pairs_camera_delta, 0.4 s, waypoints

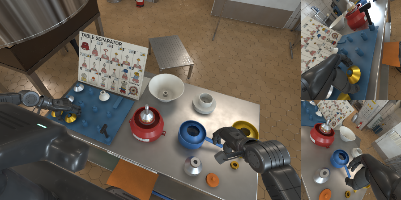R 254 174 644, 0 60 80, -13 -79 60, 26, tips 15 26 124, 24 67 125, 7 67 125, -10 41 66, -21 40 59. L -419 89 917, -1 60 80, -92 30 -24, 69, tips 15 -5 125, 24 -89 126, 6 -89 125, -10 -40 66, -21 -39 59. Base. Camera 810, 1 -61 -79

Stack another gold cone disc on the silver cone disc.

R: rotation rx=+0.0 ry=-0.1 rz=+0.0 grip=+1 thumb thumb_x=+0 thumb_y=+0 thumb_z=+0 index index_x=+1 index_y=+1 index_z=+0 middle middle_x=+0 middle_y=+0 middle_z=+0 ring ring_x=+0 ring_y=+0 ring_z=-1 little little_x=+0 little_y=+0 little_z=-1 | L: position x=+2 y=+0 z=+1 thumb thumb_x=+0 thumb_y=+0 thumb_z=+0 index index_x=+0 index_y=+0 index_z=+0 middle middle_x=+0 middle_y=+0 middle_z=+0 ring ring_x=+0 ring_y=+0 ring_z=+0 little little_x=+0 little_y=+0 little_z=+0 | base forward=+0 left=+0 turn_left=+0.0
